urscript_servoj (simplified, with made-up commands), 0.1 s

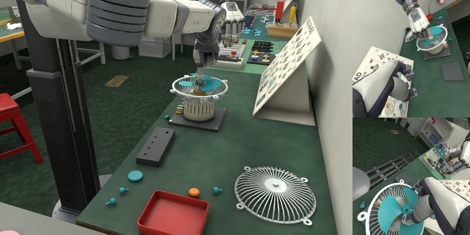R joints 82 29 -97 106 99 -50 -35, 423 27 136, 2 -2 -100, -25 97 -2, 52, tips 16 1 125, 15 92 125, 7 45 64, -10 42 58, -22 41 53. L joints 37 69 -36 117 91 -65 -24, 461 260 191, 0 -1 -100, -50 87 0, 24, tips 15 -27 124, 24 -66 126, 7 -67 125, -10 -41 66, -21 -39 60. Torso joints 729. Base. Camera 628 -820 459, -28 83 -48, 95 32 0
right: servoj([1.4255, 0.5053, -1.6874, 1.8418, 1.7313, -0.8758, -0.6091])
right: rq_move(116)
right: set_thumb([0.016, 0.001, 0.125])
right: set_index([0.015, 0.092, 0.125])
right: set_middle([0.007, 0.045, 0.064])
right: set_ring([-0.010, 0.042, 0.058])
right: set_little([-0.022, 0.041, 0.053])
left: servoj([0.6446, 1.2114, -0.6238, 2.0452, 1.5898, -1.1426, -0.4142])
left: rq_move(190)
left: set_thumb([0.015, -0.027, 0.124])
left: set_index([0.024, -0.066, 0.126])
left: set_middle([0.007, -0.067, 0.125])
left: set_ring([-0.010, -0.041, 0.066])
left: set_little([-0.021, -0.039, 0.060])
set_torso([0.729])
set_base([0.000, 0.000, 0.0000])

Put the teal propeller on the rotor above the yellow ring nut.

right: servoj([1.4158, 0.5036, -1.6915, 1.8363, 1.7239, -0.8700, -0.6136])
right: rq_move(155)
right: set_thumb([0.015, 0.008, 0.125])
right: set_index([0.016, 0.084, 0.126])
right: set_ring([-0.010, 0.041, 0.058])
right: set_little([-0.021, 0.041, 0.053])
left: set_index([0.024, -0.066, 0.125])
left: set_ring([-0.010, -0.041, 0.065])
set_base([0.000, 0.000, -0.0006])
